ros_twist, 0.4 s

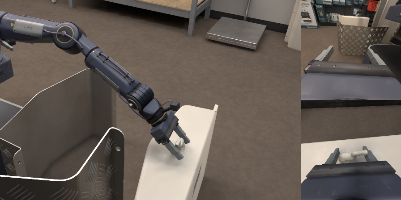R 107 -977 465, 6 -70 -71, -100 -9 1, 75. L 470 70 437, -22 -96 -18, -97 22 1, 110. Camera -693 -1200 1198, 76 33 -56, 43 -90 5

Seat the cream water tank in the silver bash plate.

right_twist: {linear: {x: 0.005, y: 0.000, z: 0.000}, angular: {x: 0.00, y: 0.00, z: 0.00}}
right_gripper: {position: 0.106}
left_twist: {linear: {x: 0.000, y: 0.003, z: 0.000}, angular: {x: 0.00, y: 0.00, z: 0.00}}
left_gripper: {position: 0.110}
